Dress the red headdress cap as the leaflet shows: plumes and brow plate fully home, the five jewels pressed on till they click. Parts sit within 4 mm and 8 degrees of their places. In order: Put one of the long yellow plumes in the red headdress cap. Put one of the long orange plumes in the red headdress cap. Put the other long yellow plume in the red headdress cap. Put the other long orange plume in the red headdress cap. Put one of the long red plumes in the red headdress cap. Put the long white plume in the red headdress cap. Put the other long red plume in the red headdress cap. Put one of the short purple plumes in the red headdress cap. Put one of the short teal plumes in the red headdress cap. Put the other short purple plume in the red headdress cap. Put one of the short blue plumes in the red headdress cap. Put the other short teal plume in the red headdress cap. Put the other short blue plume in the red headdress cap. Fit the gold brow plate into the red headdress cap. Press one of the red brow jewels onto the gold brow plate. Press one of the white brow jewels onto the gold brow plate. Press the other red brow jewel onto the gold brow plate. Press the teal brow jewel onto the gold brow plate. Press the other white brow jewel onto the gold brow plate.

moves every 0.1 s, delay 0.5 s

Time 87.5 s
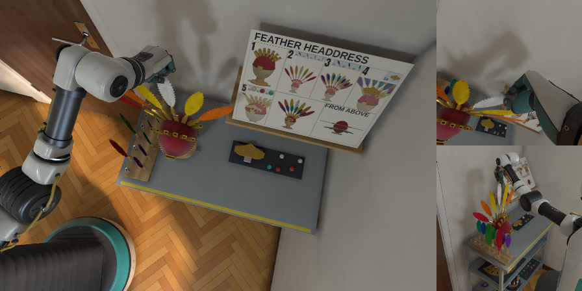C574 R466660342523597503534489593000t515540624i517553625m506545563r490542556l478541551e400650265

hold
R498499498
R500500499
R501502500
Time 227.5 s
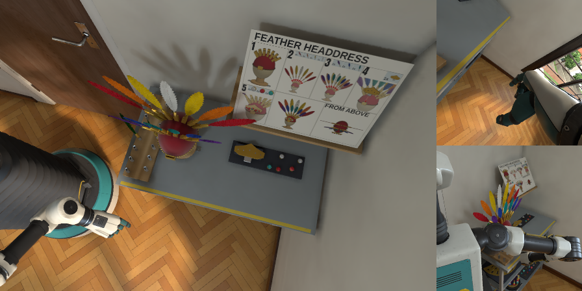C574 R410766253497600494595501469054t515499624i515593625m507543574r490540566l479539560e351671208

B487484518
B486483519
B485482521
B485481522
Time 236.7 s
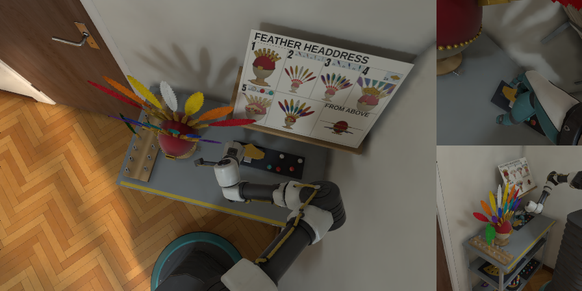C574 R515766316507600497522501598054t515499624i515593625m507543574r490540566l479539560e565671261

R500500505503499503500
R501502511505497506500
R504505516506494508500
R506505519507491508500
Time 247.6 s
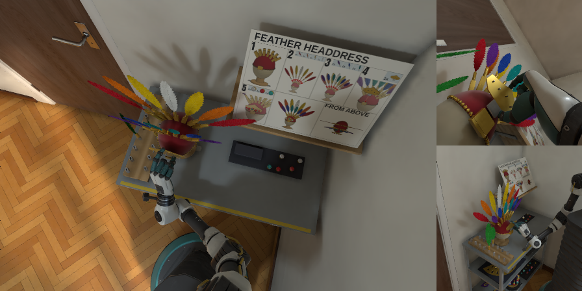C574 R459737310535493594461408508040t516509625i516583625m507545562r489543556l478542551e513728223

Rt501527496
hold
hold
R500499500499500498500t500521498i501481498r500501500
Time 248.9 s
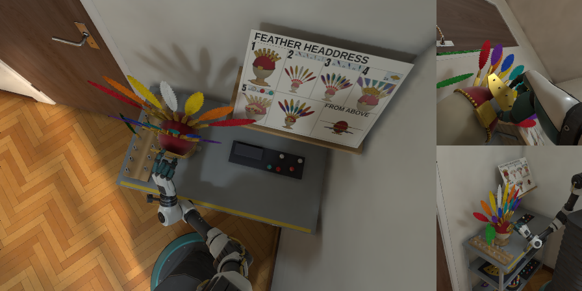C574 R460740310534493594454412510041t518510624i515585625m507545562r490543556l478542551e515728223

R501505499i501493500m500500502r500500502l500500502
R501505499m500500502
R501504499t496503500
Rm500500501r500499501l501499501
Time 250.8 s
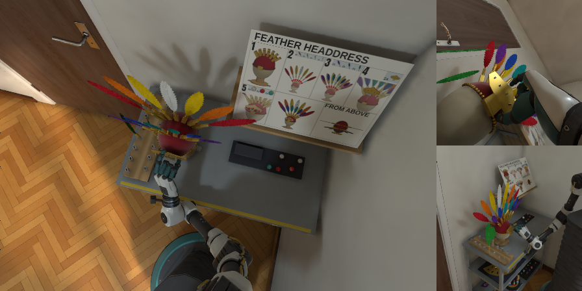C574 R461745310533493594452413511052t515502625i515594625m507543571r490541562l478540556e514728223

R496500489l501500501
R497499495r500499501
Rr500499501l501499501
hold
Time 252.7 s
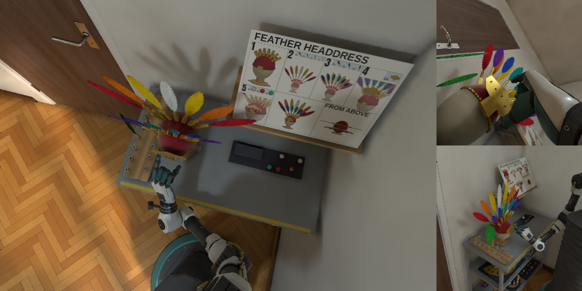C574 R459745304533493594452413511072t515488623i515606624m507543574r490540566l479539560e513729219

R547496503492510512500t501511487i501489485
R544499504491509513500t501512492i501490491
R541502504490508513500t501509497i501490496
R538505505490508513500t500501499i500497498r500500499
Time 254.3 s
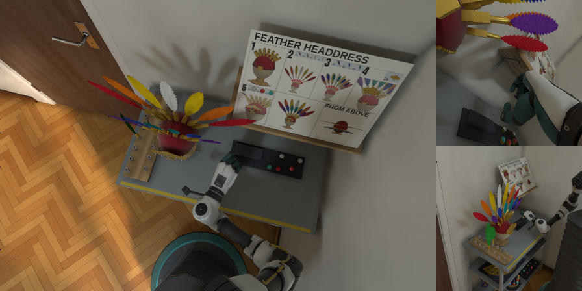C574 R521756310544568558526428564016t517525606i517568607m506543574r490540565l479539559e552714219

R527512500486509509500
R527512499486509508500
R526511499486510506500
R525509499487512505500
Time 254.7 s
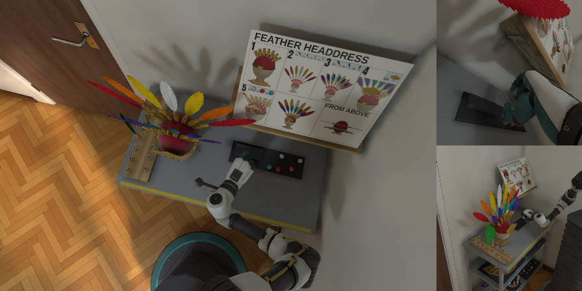C574 R532763310536583542542445573016t517525606i517569608m506543574r490540566l479539560e563702227

R525508498487513505500
R526509497488514505500
R525509497489515504500
R524508497491515504500
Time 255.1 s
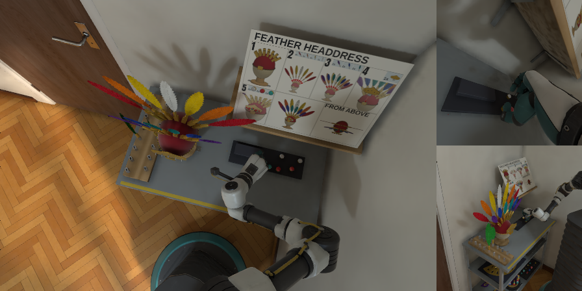C574 R544769310528594521557467575016t517525606i517569608m506543574r490540566l479539560e570687240

R523509497493515504500
R523512499495513503500
R522514500497510502500
R515515499
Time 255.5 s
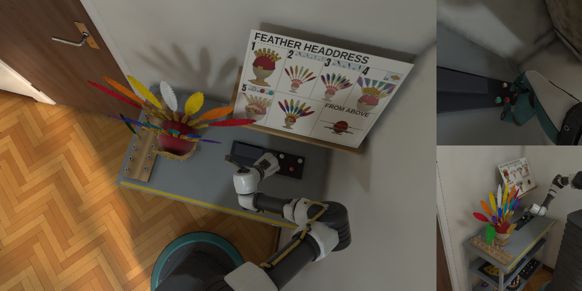C574 R557775308521598496575487565016t517525606i517569608m506543574r490540566l479539560e570674253

R507515499500502499500
R501509499
hold
R499498500
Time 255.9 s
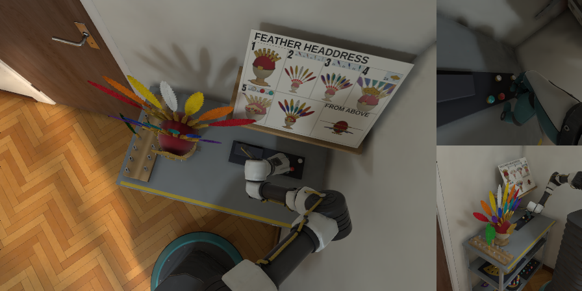C574 R566780307515598485586495551016t517525606i517569608m506543574r490540566l479539560e569676253

hold
hold
R499502500
R498506500
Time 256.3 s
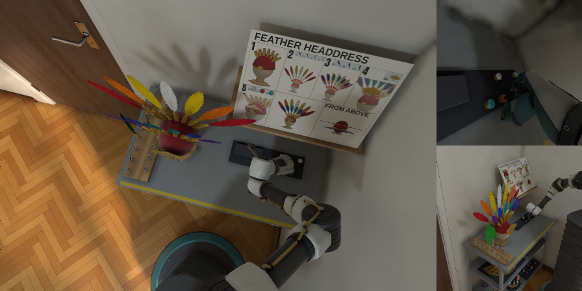C574 R569786307514598484587495548016t517525606i517569608m506543574r490540566l479539560e567685247

R498507499
R498506499
R499504499
R499503500
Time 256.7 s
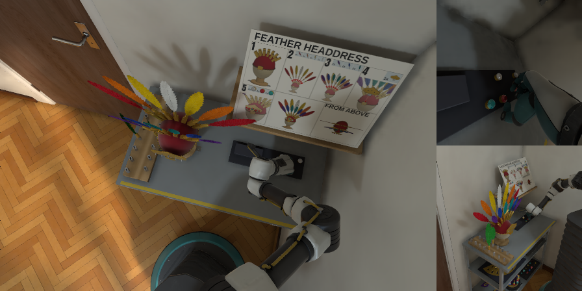C574 R569787307515598484587495548016t517525606i517569608m506543574r490540566l479539560e567686247

hold
hold
hold
Rt501505500i501495500
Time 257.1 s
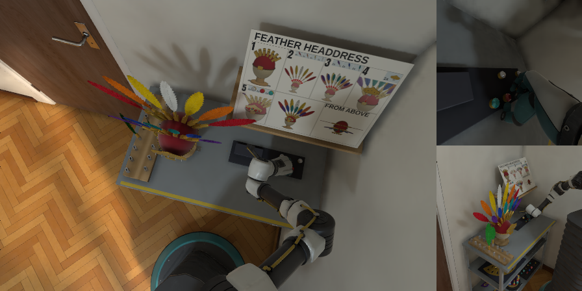C574 R569790307515598484587495548016t517525606i517569608m506543574r490540566l479539560e565691244

hold
Ri501495500
Ri500495500
Rt500501500i500495500
Rt500502500i500495500
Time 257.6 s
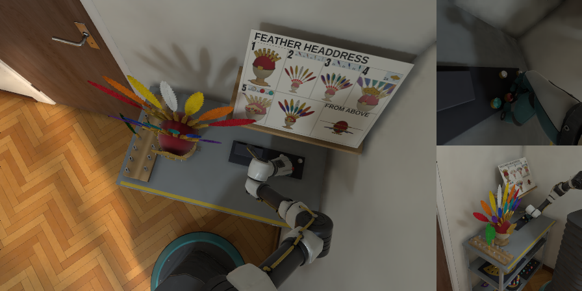C574 R569790307515598484587495548015t517526606i517568608m506543574r490540566l479539560e565692244

Rt500499499i500499499
Rt500502498i500498498m500500498r500500498l500500498
Rt501504498i501496497m500500497r500500497l501500497
Rt501505498m500500497r500500497
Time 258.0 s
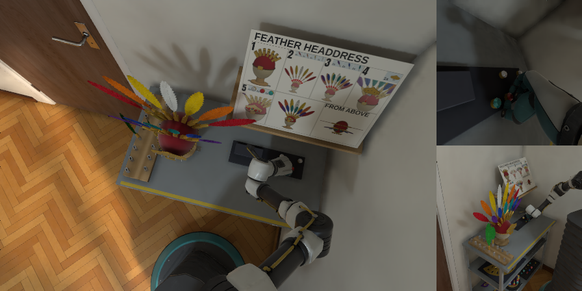C574 R569790307515598484587495548008t518530606i518562608m506543574r490540566l479539560e565692244

R499497499t500505498i501494498m500500497r500500497l501501497
R499495499m500500497r500500497
R499492500i501493498m500500497r500500497l500500498
R499490500m500500497r500500497l500500498
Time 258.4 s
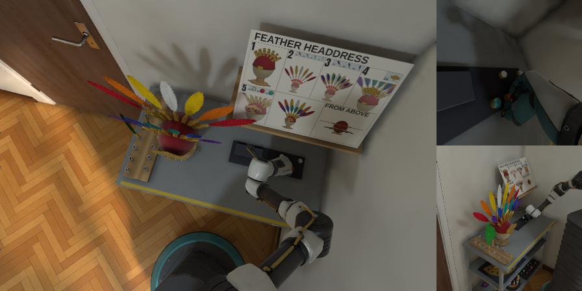C574 R569790307515598484587495548006t518531605i518561607m506543573r490540564l479539558e565692244

R499491500m500500497l500500498
Rt500504498m500500497r500501497l500501498
hold
Ri501493496m500501497l500501498
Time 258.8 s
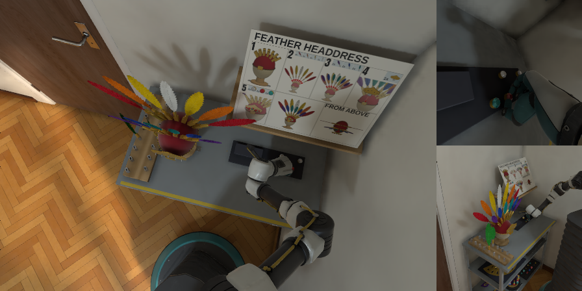C574 R569789307515598484587495548005t518532606i518561608m506544569r490540561l479540555e566690245

Rr499501499
hold
R499497499
R498497500r500501499l500501500
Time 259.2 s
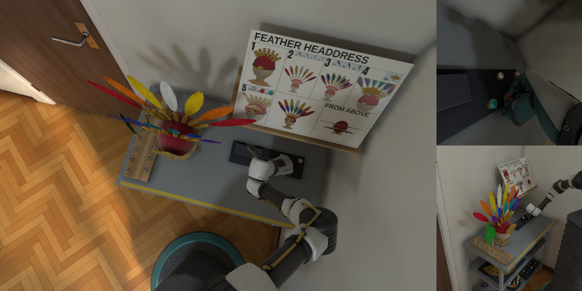C574 R569787307515598484587495548005t518532606i518561608m507544565r490541558l479540553e567688246

R498497500
hold
hold
hold
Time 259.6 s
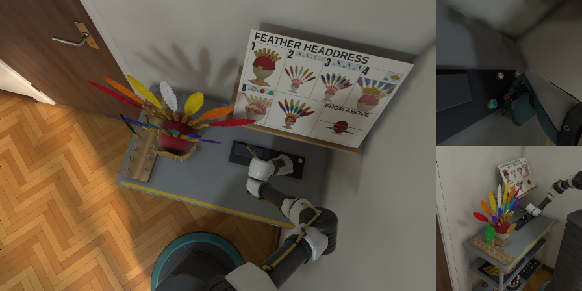C574 R569787307515598484587495548005t518532606i518560608m507545563r490542557l478541551e567687246

R493489499500498501500
R485480497500496501500
R479479496501491499500
R476483497502487496500
R475486498503485495500
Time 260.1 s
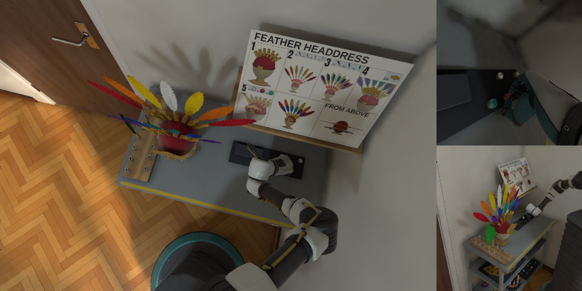C574 R569787307515598484587495548005t518532606i518560608m507545563r490542556l478542551e567687246

R475487499504484494500
R475489499506483494500
R475490499507483494500
R474490499508485493500
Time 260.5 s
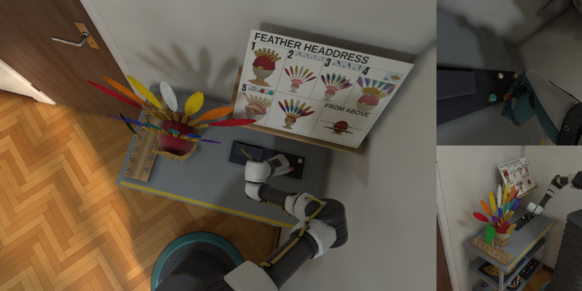C574 R561779306518598488580492559005t518532606i518560608m507545563r490542556l478542551e569678250

R473489498509486492500
R473488498510486491500
R472488497511486490500
R472488497510488490500
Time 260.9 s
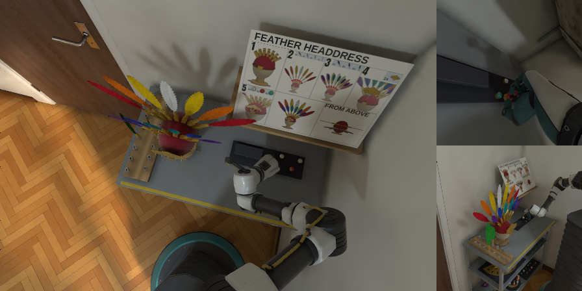C574 R551775306528596502562480576005t518532606i518560608m507545563r490542556l478542551e570685243

R472488496510489489500
R471488496510489488500
R471488496510490487500
R471488496509490486500
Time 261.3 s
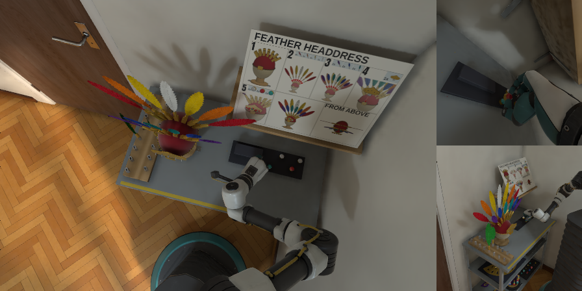C574 R540770306538590522542462583005t518532606i518560608m507545563r490542556l478542551e566698230

R471488495509491486500
R472488495509491486500
R472488495508491485500
R471488495508492485500
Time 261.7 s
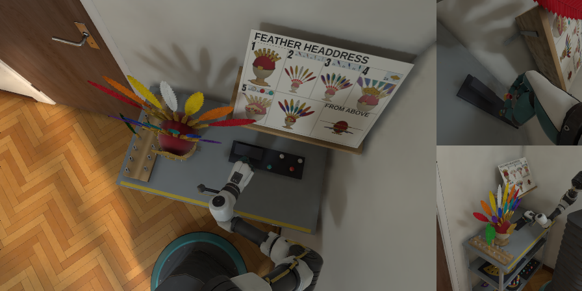C574 R527764305550575543517443580005t518532606i518561608m507545563r490542556l478542551e558709219

R470489495508492485500
R471489495508492485500
R470489495508492484500
R469490495508493484500
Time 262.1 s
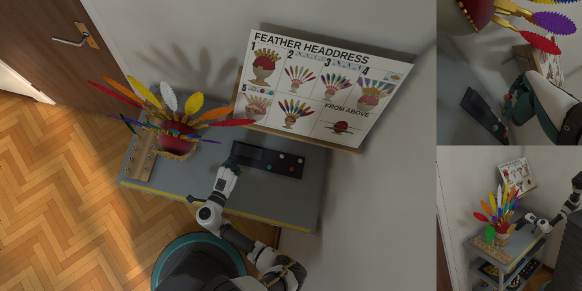C574 R515758303558557559493432573005t518532606i518561608m507545563r490542556l478542551e549717212

R468490496508493485500
R468491496507492485500
R467491497507492485500
R465492498508492485500
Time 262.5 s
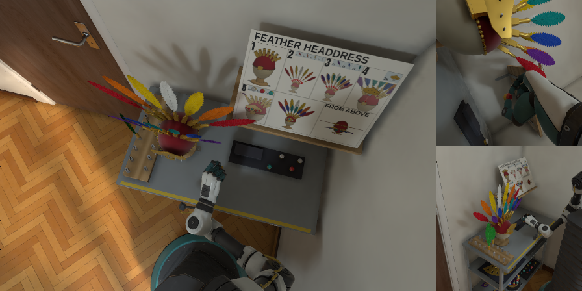C574 R504754302561538570472428564005t518532606i518561608m507545563r490542556l478542551e541721209

R463493499508492485500
R460493501508491485500
R457494503507490485500
R454496506505490486500
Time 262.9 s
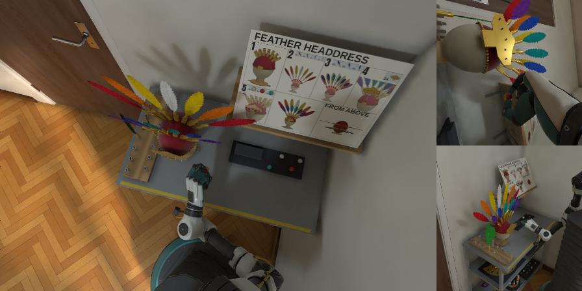C574 R488748300559512580447431549005t518532606i518561608m507545563r490542556l478542551e534724209

R454497509503490489500
R457497510502491493500
R464497511500493497500
R477497513499496499500
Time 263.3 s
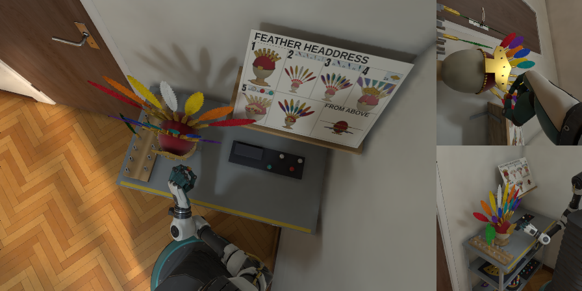C574 R473746301549492587429440535005t518532606i518561608m507545563r490542556l478542551e526727212

R489497514499497500500
R497497509
hold
hold
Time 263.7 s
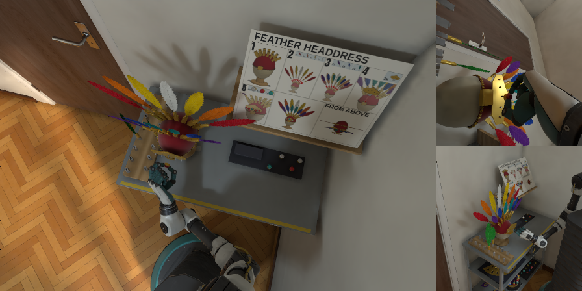C574 R454745305537484591419447524005t518532606i518561608m507545563r490542556l478542551e517728217

hold
R499499499
Rt500503499i502492496r500501500
R499500499
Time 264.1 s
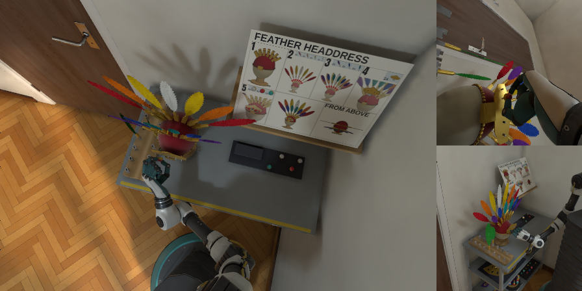C574 R451744309535485592418447523005t518532606i518561608m507545563r490542556l478542551e516728220

hold
hold
hold
R500499500501501500500
R500499502503503500500
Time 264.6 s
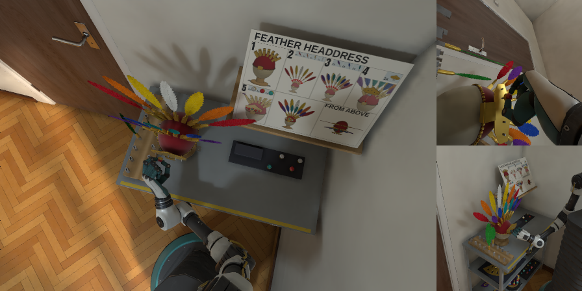C574 R451744309535485592418447523006t518532607i518560608m507545563r490543556l478542551e516728220

R500499503504503500500
R500499504
R501499504
R501499504
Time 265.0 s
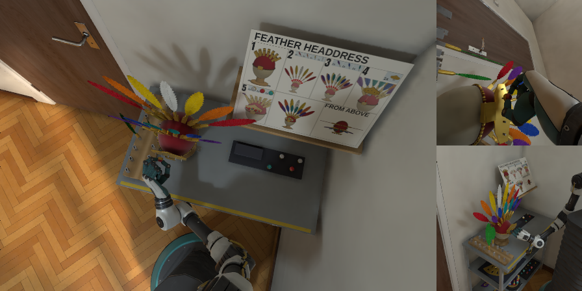C574 R452744309535485592418447523006t518532607i519560608m507545563r490543556l478542551e515728220

R501499504
R500498504
R500498503
hold
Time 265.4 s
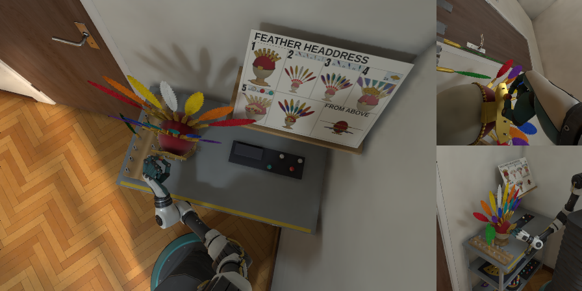C574 R452744310538481591419446523006t518532607i519560608m507545563r490543556l478542551e513728222

hold
Rt500507497i501491495
Rt501513494i502486491m500500501r500499501
Rt502518490i504481487
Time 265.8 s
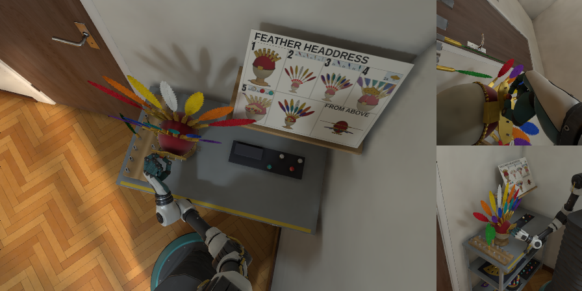C574 R452744312538481591419446523006t518532607i519560608m507545563r490543556l478542551e513728224

Rt502518490r499500500
R500499501t502519489i504480486m500500499r500501499
R500499502t502519490r500501499
R500499503
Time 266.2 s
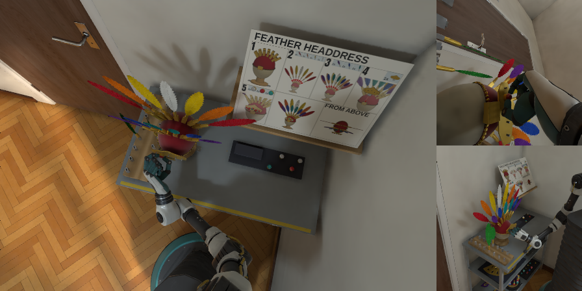C574 R452744312538482591419446523006t518532607i519560608m507545563r490543556l478542551e513728224

R501499505
R501499507
R502499509
R502499510
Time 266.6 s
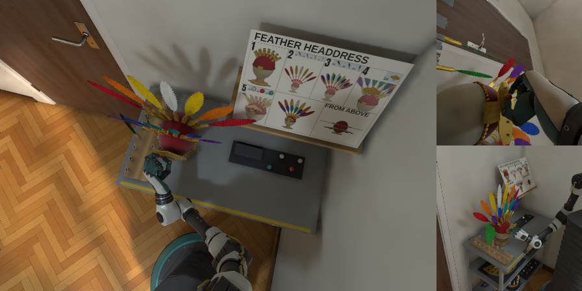C574 R453744312538481591419446523005t518532606i518560608m507545563r490543556l478542551e513728224

R502499511t502519490i504480488
R502499513
R499500502
hold
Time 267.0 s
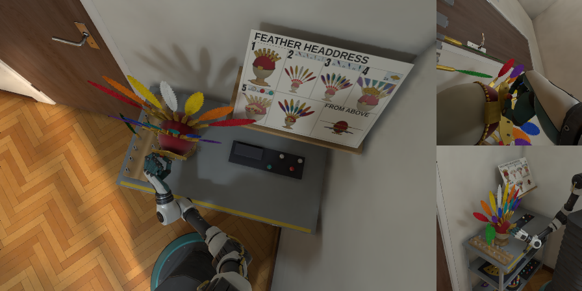C574 R453744313538481591419446523005t518532606i518560608m507545563r490543556l478542551e513728225

hold
hold
hold
R500499503
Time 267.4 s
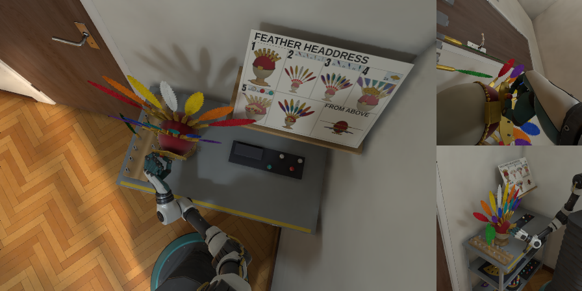C574 R453744313538481591419447523005t517532605i518561608m507545563r490543556l478542551e513728225

R499499500
hold
hold
hold
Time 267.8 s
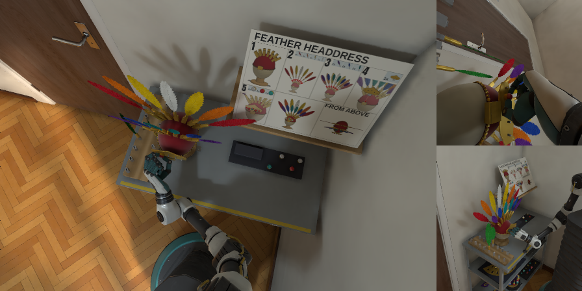C574 R453744313538481591419446523005t517533606i518560608m507545563r490543556l478542551e513728224

hold
R499499499
hold
hold
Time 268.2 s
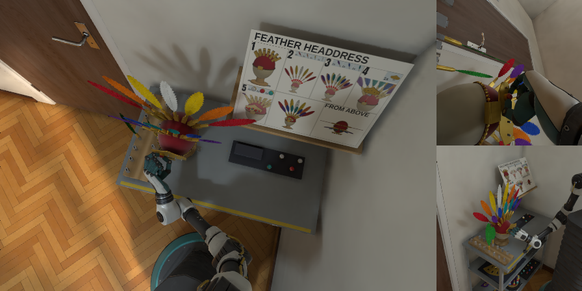C574 R453744313538482591419446523005t517532606i519560608m507545563r490543556l478542551e513728224

hold
Rt501512494i502487493
Rt500502499i500497499
Rt500498500i500502500
Rt500496501i500504500
Rt500495500i500504500
hold
Rt500500499i499503499m500499504r500498503l501498502
Rt500501500i499501499m500498507r500497504l500499503
R499498496t500497500i499504499m500498507r500498507l500498505
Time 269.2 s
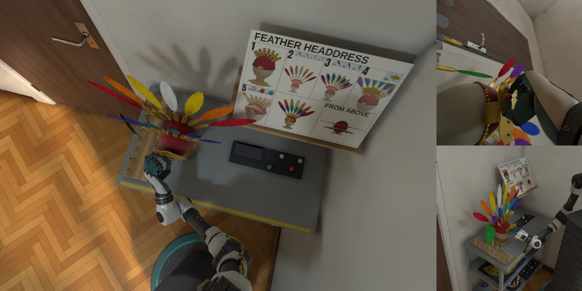C574 R453744312538482591419446523008t517530606i518562609m507545563r490543556l478542551e513728224

R500497489501501500500m500500506
R505495484501501501500m500501505r500500504l500500503
R515493485500502505500l501500502
R524492489499503509500r500500502
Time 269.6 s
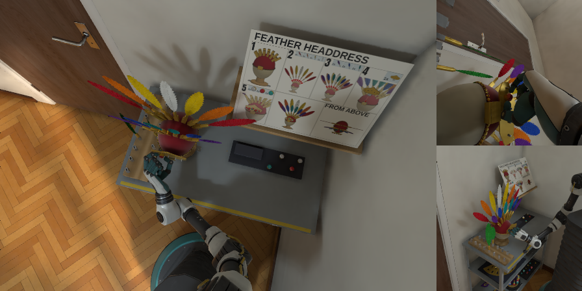C574 R453745313538482591419446523012t517528606i518566608m507544565r490542558l478541552e513728224

R531492493498504513500l501500501
R534493496497504516500l500500501
R534495499496504517500l500500501
R534497500496504518500
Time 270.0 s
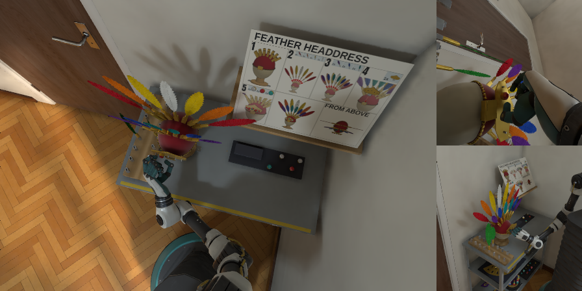C574 R454743308539482590420445524017t517525606i517569608m507543573r490540564l478540557e516728220

R532499501495503518500
R531501503494503517500
R531503505493504517500
R530505505493504517500
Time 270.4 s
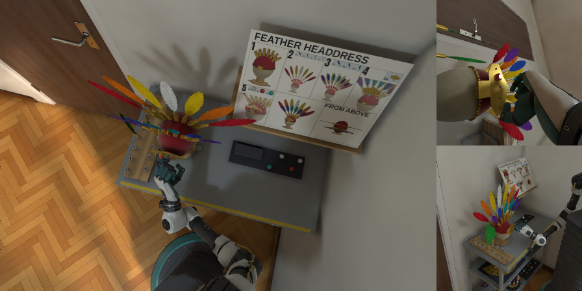C574 R471741306547497588437429531017t517524606i517569608m507543574r490540566l479540559e525727216

R529506506493503517500
R529507506493503517500
R528508506492504516500
R528509507492504516500
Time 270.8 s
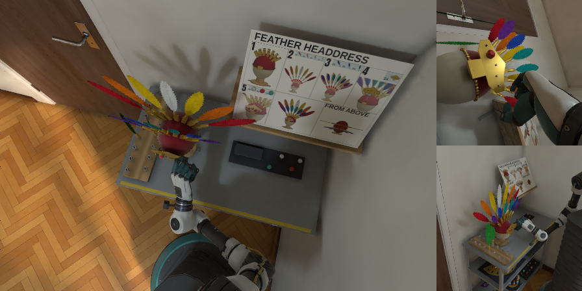C574 R483742307549515586456419539017t517524606i517569608m507543574r490540566l479540559e533724215

R528510507492504516500
R527510507492505516500
R527510507492505516500
R527510507492506516500
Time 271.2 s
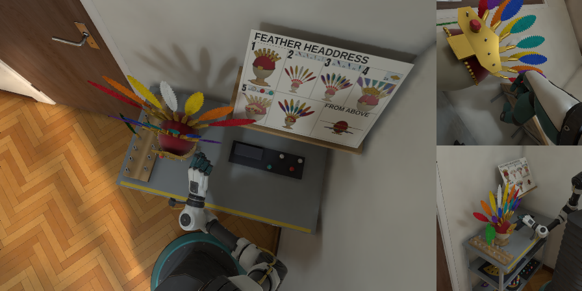C574 R498747310546540580482416552017t517524606i517569608m507543574r490540566l479540559e542721215

R527511507492506516500
R527511507492506515500
R527511506492507514500
R528511506491508514500
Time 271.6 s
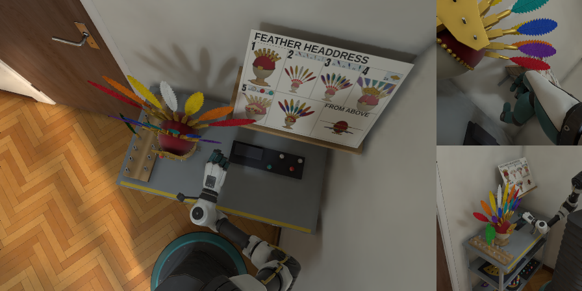C574 R509752312539557572503421561017t517524606i517569608m507543574r490540566l479540559e551715219

R528511506491509514500
R527511506491510514500
R527511505491511513500
R527510504492511512500
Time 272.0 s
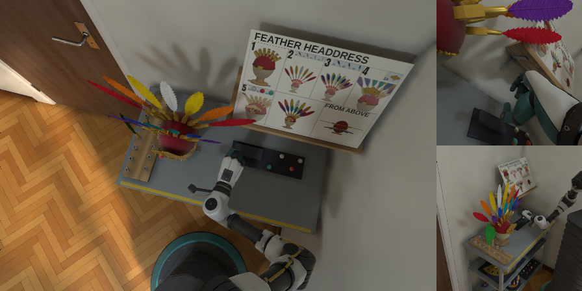C574 R521758315529574561526433569017t517524606i517569608m507543574r490540566l479540559e559707224

R527510504492512511500
R527510504492513510500
R526509504492514510500
R525508503493515510500
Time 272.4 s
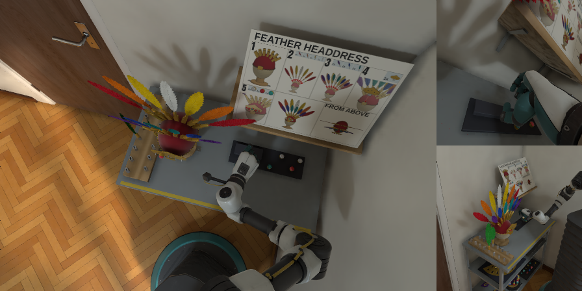C574 R533765317518586547549451572017t517524606i517569608m507543574r490540566l479540559e567695234

R524507502494515509500
R525507502494516508500
R524507502495516508500
R525507502496516508500
